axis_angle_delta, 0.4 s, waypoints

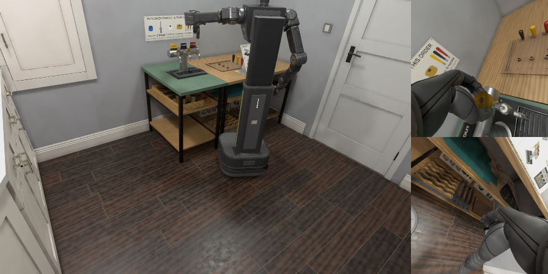R 163 -299 660, -7 -19 -98, 99 13 -10, 81, tips 13 -10 103, 18 89 104, 3 90 105, -11 90 102, -24 88 86. L 531 417 1090, 0 0 -100, -99 17 0, 29, tips 13 -18 104, 20 -60 105, 5 -60 105, -8 -36 47, -18 -35 43. Base. Camera -1793 637 1515, 83 -12 -55, -12 -99 5

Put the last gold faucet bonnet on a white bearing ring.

right position: 0.0 0.0 0.0; thumb: 0.0 0.0 0.0; index: 0.0 0.0 0.0; middle: 0.0 0.0 0.0; ring: 0.0 0.0 0.0; little: 0.0 0.0 0.0
left position: 0.2 -0.2 -1.0; rotation: 0.01 -0.01 1.00 14.3; gripper: 1.5; thumb: 0.2 -1.6 -0.4; index: -0.1 0.9 -0.1; middle: 0.0 0.7 -0.2; ring: 0.0 0.0 0.0; little: 0.0 0.0 0.0
base: 0.0 0.0 0.0
